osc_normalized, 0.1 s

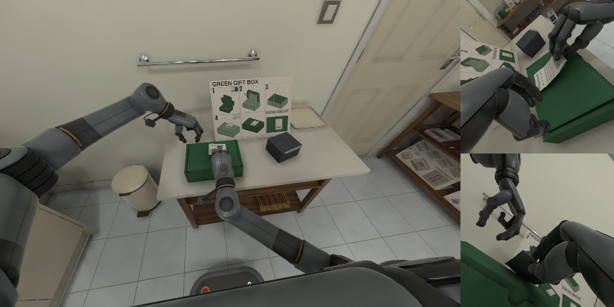R 542 -18 119, 88 -1 -47, 47 -1 88, 0, tips 17 39 123, 24 54 124, 6 51 124, -13 42 58. L 630 88 134, 0 1 -100, -8 100 1, 34, tips 17 -21 124, 26 -72 125, 6 -72 125, -13 -40 67. Base. Head -8 48. Camera 128 -11 579, 66 -9 -74, -14 -99 0

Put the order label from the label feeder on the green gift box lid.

[0.000, 0.000, 0.000, 0.000, 0.000, 0.000, 1.00, 0.000, 0.000, 0.000, 0.000, 0.000, 0.000, 0.000, 0.000, 0.000, 0.000, 0.000, 0.000, 0.000, 0.000, 0.000, 0.000, 0.000, 0.000, 0.29, 0.000, 0.000, 0.000, 0.000, 0.000, 0.000, 0.000, 0.000, 0.000, 0.000, 0.000, 0.000, 0.000, 0.000, 0.000, 0.000, 0.000]
